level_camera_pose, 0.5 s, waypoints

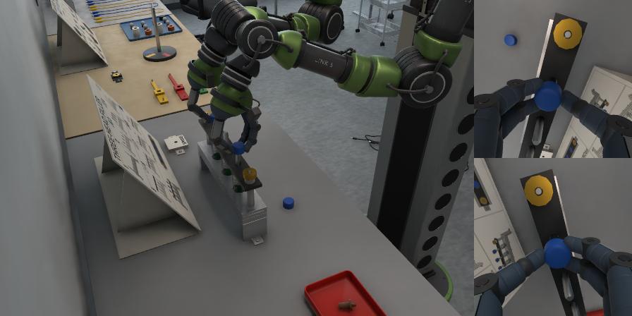R -82 544 909, 4 100 2, 98 -4 22, 15, tips 0 -14 143, 12 19 146, -12 17 145. L -27 544 780, 4 100 0, -84 3 -54, 15, tips 0 14 143, 12 -18 146, -12 -18 146. Base. Camera 1549, -3 59 80, 100 5 0
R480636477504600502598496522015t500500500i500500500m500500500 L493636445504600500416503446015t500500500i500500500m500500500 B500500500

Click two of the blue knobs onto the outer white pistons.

R480631477504600502598496522000t500533480i500470486m500471486 L493631445503600500416503446000t500466479i500532484m500532484
